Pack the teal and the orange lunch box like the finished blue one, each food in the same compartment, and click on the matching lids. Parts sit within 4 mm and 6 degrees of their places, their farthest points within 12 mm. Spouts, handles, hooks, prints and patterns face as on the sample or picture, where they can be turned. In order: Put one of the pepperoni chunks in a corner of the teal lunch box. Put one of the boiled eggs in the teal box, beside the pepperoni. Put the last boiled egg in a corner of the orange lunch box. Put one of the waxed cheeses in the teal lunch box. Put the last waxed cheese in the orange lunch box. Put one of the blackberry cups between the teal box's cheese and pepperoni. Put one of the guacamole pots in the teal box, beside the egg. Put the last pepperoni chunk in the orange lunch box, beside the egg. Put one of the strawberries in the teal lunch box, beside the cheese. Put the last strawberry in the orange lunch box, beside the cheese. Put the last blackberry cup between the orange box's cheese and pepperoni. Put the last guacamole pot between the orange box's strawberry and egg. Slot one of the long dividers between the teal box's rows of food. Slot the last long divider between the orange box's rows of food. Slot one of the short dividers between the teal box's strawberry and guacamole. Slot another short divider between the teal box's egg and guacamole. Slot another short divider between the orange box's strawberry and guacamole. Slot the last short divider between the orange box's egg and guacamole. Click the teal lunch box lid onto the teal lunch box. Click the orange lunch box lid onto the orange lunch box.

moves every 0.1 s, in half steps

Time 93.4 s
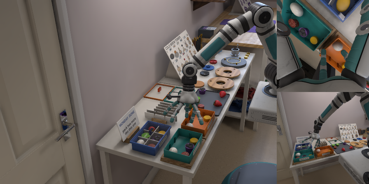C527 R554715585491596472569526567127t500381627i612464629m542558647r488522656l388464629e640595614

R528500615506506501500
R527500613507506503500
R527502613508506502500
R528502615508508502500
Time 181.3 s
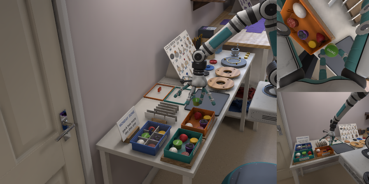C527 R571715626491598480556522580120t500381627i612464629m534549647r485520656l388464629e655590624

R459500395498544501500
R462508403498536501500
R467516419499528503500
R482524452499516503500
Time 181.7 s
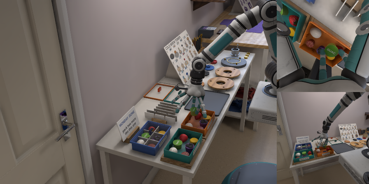C527 R563717604485598484576522561120t500381627i612464629m534549647r485520656l388464629e650591619

R495524484
R503516501
R502506503498500501500
hold
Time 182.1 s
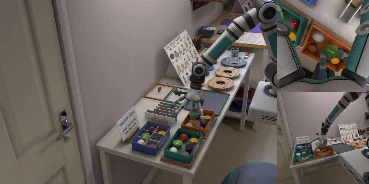C527 R562721602484597483578523559120t500381627i612464629m534549647r485520656l388464629e648592618

hold
hold
R500510500
R499524498500498500500
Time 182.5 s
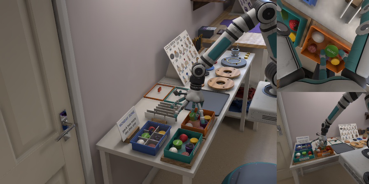C527 R561723602484597483577523559120t500381627i612464629m534549647r485520656l388464629e647592618

R499528498
R500526500
R503522501
R504516500
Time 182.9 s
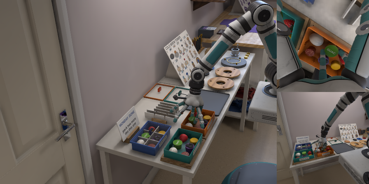C527 R561729602485597483577523560120t500381627i612464629m534549647r485520656l388464629e642594618

hold
R503500501
hold
hold
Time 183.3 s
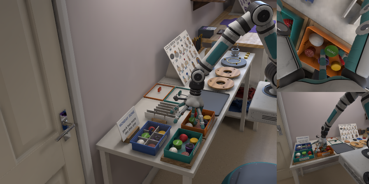C527 R561730602484597483577523560119t500381627i612464629m534549647r485520656l388464629e641595618

Rm505506500
Rm507510499
Rm508511499
Rm503505500
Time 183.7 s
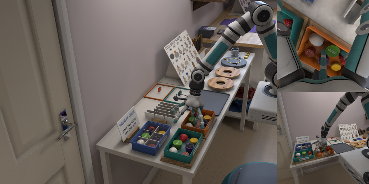C527 R561730602484597483577523560127t500381627i612464629m541558646r487522656l388464629e641595618

Rm499498500
Rm497495501
Rm498496500
hold
hold
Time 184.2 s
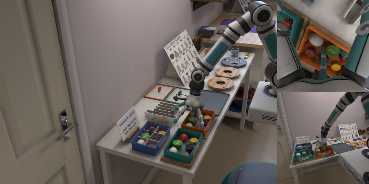C527 R561730602484597483577523560124t500381627i612464629m539554647r487522656l388464629e641595618

R502486499
R501470497
R502446499
R503432501
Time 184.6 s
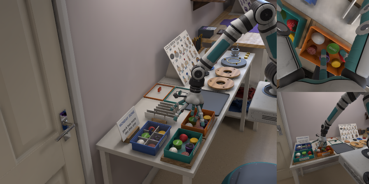C527 R561723601484597483577523560124t500381627i612464629m539554647r487522656l388464629e646593618

R503440501
R503458501
R503478501499500498500
R501490502
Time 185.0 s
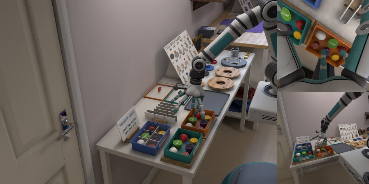C527 R561714601485597483577523560124t500381627i612464629m539554647r487522656l388464629e652591618

R501496502
hold
hold
Rt500501501m501501500r498503500
Rt500508507m504506501r488516502
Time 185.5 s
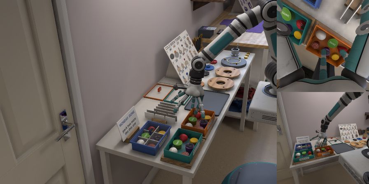C527 R561714601485597483577523560125t500382628i612464629m540555647r487523656l388464629e652591618

Rt500518514i501500500m508511501r473534499l499500500
Rt500524516m509513501r467541494l500500501
Rt500520512m510513499r471536490l500500501
Rt500511506
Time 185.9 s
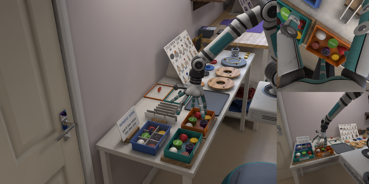C527 R561714601485597483577523560157t500407645i613463629m551571647r453565651l387464629e652591618

Rm503504499r491512494
Rt500502501r496505497
hold
R494498506t500507500m498497500r501498499l500500499
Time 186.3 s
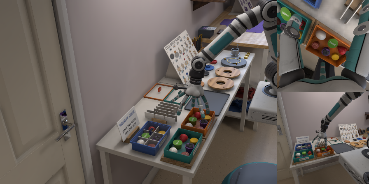C527 R561714602485597483577523560158t500410647i613463629m553573647r447572647l388464630e652591618

R480500513t500510500m496494500r504495500
R455502526504492500500t500512500m495492500r505493500
R424506541511478495500t500510500m494492500r506492500
R403508552517468494500t500507500m494492500r506491500
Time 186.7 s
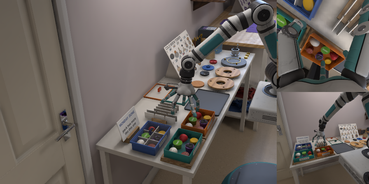C527 R548715609489599487570517569138t500424647i613463629m546563647r454563647l391465633e642594619

R395508558521462492500t500505500m494492500r506491500
R397508558520462490500t500504500m494492500r506491500
R401512556517464489500t500505500m494492500r506491500
R421514543512474492500t500506500m494492500r507491500
